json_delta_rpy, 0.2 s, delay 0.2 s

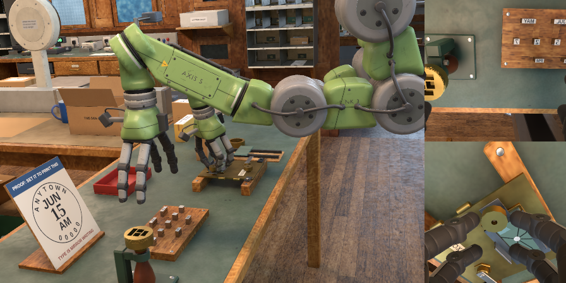R 495 -137 65, -12 -19 -97, 84 -55 1, 28, tips 18 -22 147, 18 22 147, -18 21 147, -18 -21 147. L 483 285 185, 0 0 -100, 0 -100 0, 126, tips 18 74 147, 18 -74 147, -18 -74 147, -18 74 147. Base. Camera 54 1066 535, 34 -89 -30, -94 -33 -7

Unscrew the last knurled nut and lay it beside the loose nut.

{"right": {"position": {"x": 2.0, "y": -1.0, "z": 0.2}, "rotation": {"roll": 0.3, "pitch": 0.0, "yaw": 8.3}, "grip": 0.05, "thumb": {"thumb_x": 0.0, "thumb_y": 1.3, "thumb_z": 0.0}, "index": {"index_x": 0.0, "index_y": -1.5, "index_z": 0.0}, "middle": {"middle_x": 0.0, "middle_y": -1.0, "middle_z": 0.0}, "ring": {"ring_x": 0.0, "ring_y": 1.0, "ring_z": 0.0}}}
